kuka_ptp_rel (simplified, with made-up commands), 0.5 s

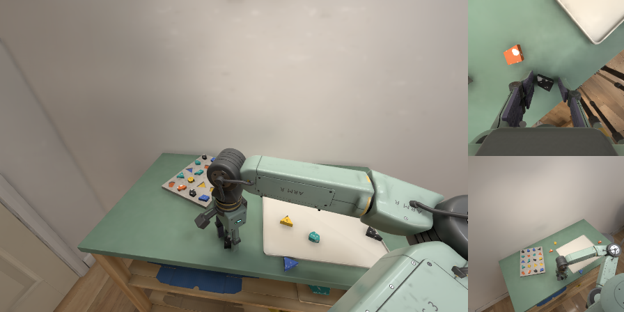R joints 62 107 -74 137 -67 88 -53, 528 56 30, 0 0 -100, -77 -63 0, 46. Torso joints 581. Base. Camera 245 10 491, 84 10 -54, 11 -99 0

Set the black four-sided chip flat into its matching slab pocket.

PTP_REL {A1 -0.13, A2 -0.17, A3 -0.66, A4 0.18, A5 -0.55, A6 -0.30, A7 0.14}
GRIP(22.9)
